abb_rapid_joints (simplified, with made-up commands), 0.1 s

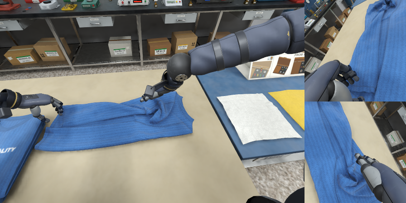R joints 121 31 -126 117 86 -48 50, 457 -85 120, -20 -18 -96, 79 55 -26, 30, tips 56 104 75, 27 144 97, 4 153 102, -18 145 98, -39 119 90. L joints 45 73 -47 97 97 -61 -31, 510 373 70, -4 1 -100, -70 72 4, 36, tips 15 -21 124, 21 -72 126, 4 -73 126, -12 -73 122, -28 -75 109. Torso joints 636. Base. Head -7 49. Camera 128 -9 545, 66 -8 -75, -12 -99 0
T_ROB_R: MoveAbsJ [120.6,31.2,-125.9,117.5,86.5,-48.1,49.9], v10, fine, tool0;
T_ROB_R: g_MoveTo 29.7;
T_ROB_R: Set_thumb [55.9,103.7,74.5];
T_ROB_R: Set_index [26.5,143.7,96.9];
T_ROB_R: Set_middle [4.4,153.2,101.6];
T_ROB_R: Set_ring [-18.0,145.0,97.5];
T_ROB_R: Set_little [-39.3,119.0,89.9];
T_ROB_L: MoveAbsJ [44.9,73.4,-46.9,96.8,96.9,-60.5,-31.4], v10, fine, tool0;
T_ROB_L: g_MoveTo 35.8;
T_ROB_L: Set_thumb [14.7,-21.3,124.4];
T_ROB_L: Set_index [21.3,-71.8,125.8];
T_ROB_L: Set_middle [3.9,-72.5,125.6];
T_ROB_L: Set_ring [-12.3,-73.2,121.9];
T_ROB_L: Set_little [-28.0,-74.8,109.2];
Set_torso [635.7];
Set_base [0.0,0.0,0.0];
Set_head [-6.9,48.7];

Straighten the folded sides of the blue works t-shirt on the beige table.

T_ROB_R: MoveAbsJ [118.6,34.2,-124.1,121.9,74.6,-49.7,63.3], v200, fine, tool0;
T_ROB_R: g_MoveTo 29.6;
T_ROB_R: Set_thumb [55.7,103.9,74.5];
T_ROB_R: Set_index [26.6,143.7,97.0];
T_ROB_R: Set_ring [-18.1,145.2,97.4];
T_ROB_R: Set_little [-39.1,120.7,87.4];
T_ROB_L: MoveAbsJ [44.4,72.0,-46.3,94.0,101.6,-63.1,-42.9], v150, fine, tool0;
T_ROB_L: Set_thumb [14.8,-21.1,124.4];
T_ROB_L: Set_middle [4.0,-72.6,125.6];
T_ROB_L: Set_ring [-12.3,-73.3,121.9];
T_ROB_L: Set_little [-28.0,-75.0,109.2];
Set_head [-6.8,48.7];
